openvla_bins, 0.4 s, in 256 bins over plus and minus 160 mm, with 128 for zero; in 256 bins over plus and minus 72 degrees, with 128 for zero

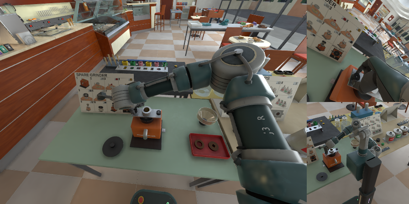R -102 45 563, -1 69 72, 18 -71 69, 10, tips 16 30 124, 15 64 125, 7 45 62, -10 43 56, -22 41 51. Base. Head 6 46. Camera 636, 0 -69 -72

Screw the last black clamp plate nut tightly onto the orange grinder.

127 127 128 128 186 188 0 128 128 128 128 128 128 128 128 128 128 128 128 128 128 128 128 128 128 128 128
